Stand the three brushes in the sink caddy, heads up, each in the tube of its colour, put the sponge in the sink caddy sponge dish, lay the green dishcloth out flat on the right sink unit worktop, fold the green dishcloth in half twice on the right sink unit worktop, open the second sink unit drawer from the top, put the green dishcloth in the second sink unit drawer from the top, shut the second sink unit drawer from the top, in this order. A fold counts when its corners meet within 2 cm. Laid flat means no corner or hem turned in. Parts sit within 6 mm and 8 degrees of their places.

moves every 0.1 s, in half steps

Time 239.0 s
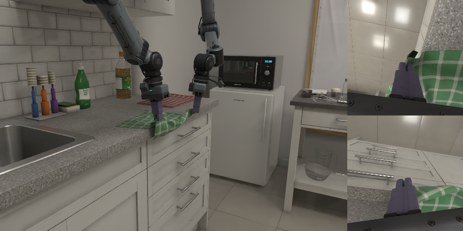C513 R526569559487599503482500402002e548479635 L486567514512599501414510550002e453461445

hold
hold
R497500503 L496506501
R493502504 L491512503
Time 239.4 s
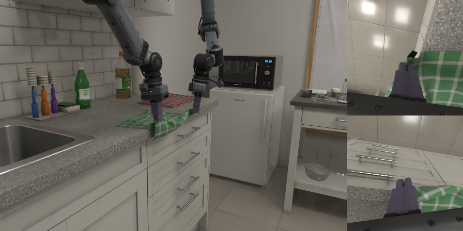C513 R525569560487599503482500402002e548479635 L486568514512599501414510550002e453461446

R487504507500498503500 L486520508
R481504510 L479526512501498501500
R476502515500496503500 L471526517503498506500
R470500518500494503500 L467520518504500510500
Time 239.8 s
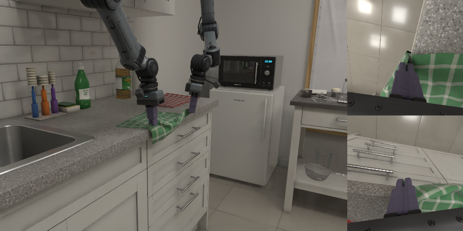C513 R521570562484599502485500401002e548479637 L481573517510600502414507550002e452463448

R464496521500492506500 L464514521507500510500
R460492522500490508500 L459508523506500509500
R454488525501486510500 L454504528503500506500
R453484529501484513500e470488532 L453502529503500503500
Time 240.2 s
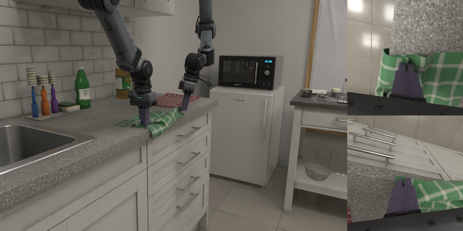C513 R511568567478598501494500400002e545477642 L472575522504600506413501550002e451464451

R451482528501484513500e470486535 L450502529
R450484526500484511500e477486534 L449502527
R452484525500484511500 L451502528
R454484525500484511500 L456502526
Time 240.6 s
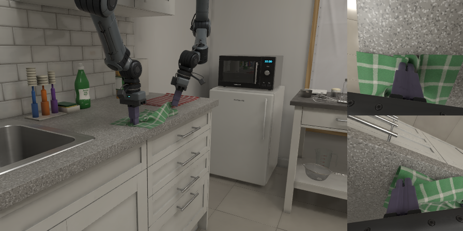C513 R500564573469595498506500400002e539474649 L461575528504600506413500550002e448466455

R467488518500488508500 L467502521
R480492511500494506500 L480502514
R491496506 L490502504
hold
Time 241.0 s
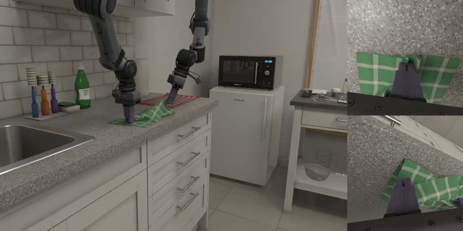C513 R497563575466594496510500400002e538472653 L457575531504600506413500550002e447467457

R500500500
hold
R500500500500498500500
hold
hold
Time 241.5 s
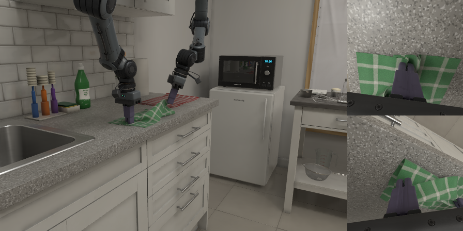C513 R497563575466594496511500401002e538472653 L457575531504600506413500550002e447467457

hold
L501502499499500501518
hold
L501502499500500500500
hold
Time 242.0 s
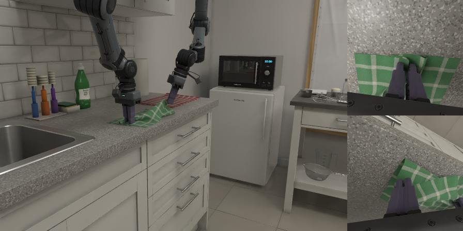C513 R496563575466594496511500401002e538472653 L456575531504600506413500550020e447467458

hold
hold
L503500497
L503490497
L504480496500496500520
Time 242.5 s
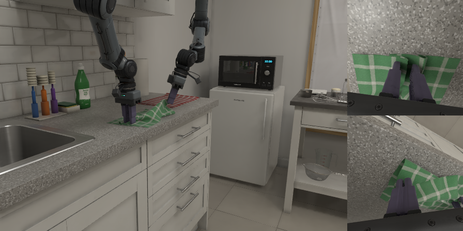C513 R497563575466594496511500401002e538472653 L457573531504600506413500550020e447466456

L509470492503488500500
L514466486503478500500
L519472482503470500500
L523480483504466499500
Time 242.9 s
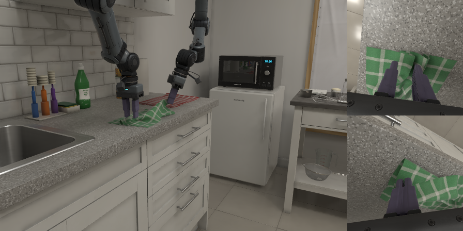C513 R496563575466594496511500401002e538472653 L459567528502600508407499536036e449463451

L524486482504464499500
L524488482506464500500
L524490482506464500500
L524490482506464500500
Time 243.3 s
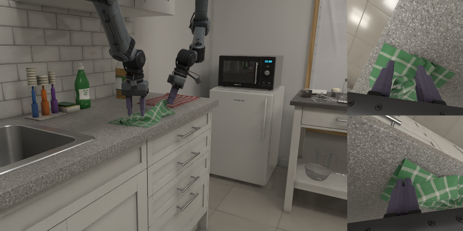C513 R497563575466594496511500401002e538472653 L465564524500599512400499509040e453459444

L524490482504464501500e513484476
L523490481503464500500
L521490482504466499500
L520492483506468500500
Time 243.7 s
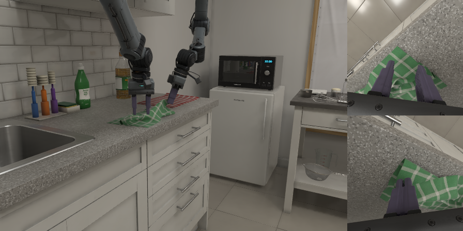C513 R497563575466594496511500401002e538472653 L470562520497599515402500481040e456456439

L516494488503476500500
L510496493501486501500
L503498497501494501500
L501500499
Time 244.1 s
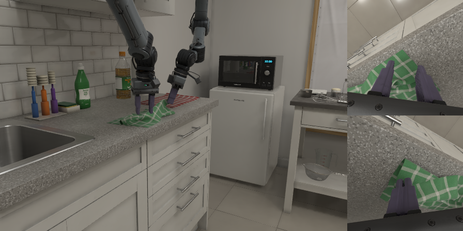C513 R497563575466594496511500401002e538472653 L473561518494599516405500469040e459455437

hold
hold
hold
L503512503500498500495
L504526507500496500500
